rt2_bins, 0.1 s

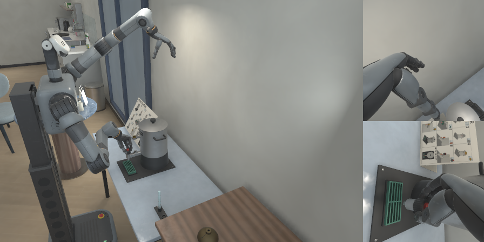R 381 17 158, 24 -38 -89, 58 79 -18, 31, tips 17 22 124, 26 70 125, 6 69 124, -14 42 56. L 632 -23 780, 0 0 -100, -100 0 0, 96, tips 17 13 122, 29 -106 123, 6 -107 125, -18 -107 121. Base. Camera 173 -1391 1115, 34 82 -46, 93 -38 2

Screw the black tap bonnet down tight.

0 128 128 128 128 128 148 166 128 126 128 128 128 128 128 129 128 128 128 128 128 128 128 128 128 128 0 128 128 128 128 128 128 128 128 128 128 128 128 128 128 128
